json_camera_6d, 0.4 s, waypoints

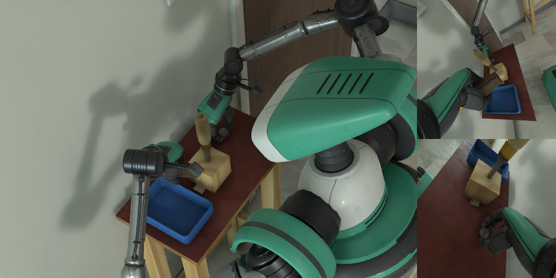R 40 -22 1905, 22 52 83, -73 65 -21, 21, tips 15 30 124, 24 66 125, 6 64 124, -10 41 61, -21 40 55. L -73 88 1568, 9 62 78, -23 77 -59, 0, tips 15 -41 123, 20 -51 124, 5 -47 123, -13 -47 122, -29 -51 108. Base. Camera 1493, -9 -62 -78
{"right": {"position": [0.040, -0.022, 1.905], "rotation": [0.647, 0.555, -0.523, -0.730, 0.650, -0.212], "gripper": 0.021, "thumb": [0.015, 0.030, 0.124], "index": [0.024, 0.066, 0.125], "middle": [0.006, 0.064, 0.124], "ring": [-0.010, 0.041, 0.061], "little": [-0.021, 0.040, 0.055]}, "left": {"position": [-0.073, 0.088, 1.568], "rotation": [0.970, 0.125, -0.207, -0.226, 0.773, -0.593], "gripper": 0.000, "thumb": [0.015, -0.041, 0.123], "index": [0.020, -0.051, 0.124], "middle": [0.005, -0.047, 0.123], "ring": [-0.013, -0.047, 0.122], "little": [-0.029, -0.051, 0.108]}, "base": [0.000, 0.000, 0.000]}

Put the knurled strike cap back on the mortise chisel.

{"right": {"position": [0.050, -0.051, 1.846], "rotation": [0.882, 0.310, -0.355, -0.438, 0.818, -0.374], "gripper": 0.006, "thumb": [0.017, 0.045, 0.119], "index": [0.023, 0.056, 0.123], "middle": [0.006, 0.058, 0.122], "ring": [-0.010, 0.041, 0.058], "little": [-0.021, 0.041, 0.052]}, "left": {"position": [-0.073, 0.088, 1.568], "rotation": [0.970, 0.126, -0.207, -0.226, 0.773, -0.593], "gripper": 0.000, "thumb": [0.015, -0.052, 0.118], "index": [0.020, -0.044, 0.121], "middle": [0.004, -0.046, 0.122], "ring": [-0.013, -0.047, 0.122], "little": [-0.028, -0.050, 0.108]}, "base": [0.000, 0.000, 0.000]}
